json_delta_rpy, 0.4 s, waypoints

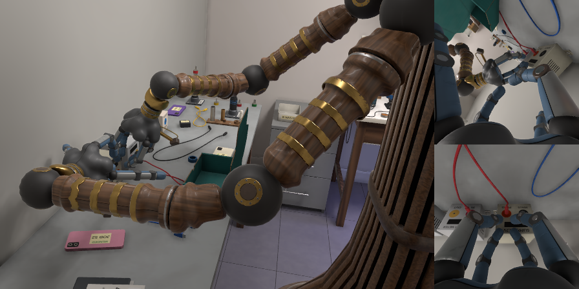R 763 -8 907, 46 -2 -89, 65 69 32, 29, tips 0 -24 179, 24 0 179, 0 25 179, -25 0 179. L 726 160 985, -11 -96 -24, 12 23 -97, 17, tips 0 18 163, 144 0 159, 0 -18 163, -140 0 163. Base. Camera 330 1024 1465, 13 -90 -42, -99 -16 5

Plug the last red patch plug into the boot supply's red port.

{"right": {"position": {"x": 2.8, "y": -1.1, "z": -56.3}, "rotation": {"roll": 0.1, "pitch": -0.1, "yaw": 0.0}, "thumb": {"thumb_x": 0.0, "thumb_y": -0.7, "thumb_z": -0.2}, "index": {"index_x": -0.1, "index_y": 0.0, "index_z": 0.0}, "middle": {"middle_x": -0.7, "middle_y": 1.4, "middle_z": 0.2}, "ring": {"ring_x": -0.5, "ring_y": 0.2, "ring_z": 0.0}}, "left": {"position": {"x": 0.0, "y": -0.1, "z": 0.0}, "rotation": {"roll": 0.0, "pitch": 0.1, "yaw": 0.0}, "thumb": {"thumb_x": 0.0, "thumb_y": 0.1, "thumb_z": 0.0}, "index": {"index_x": 1.4, "index_y": 0.0, "index_z": -1.4}, "middle": {"middle_x": 0.0, "middle_y": 0.1, "middle_z": 0.2}, "ring": {"ring_x": -5.6, "ring_y": 0.0, "ring_z": -5.6}}, "base": {"forward": -0.2, "left": 0.0, "turn_left": 0.0}}
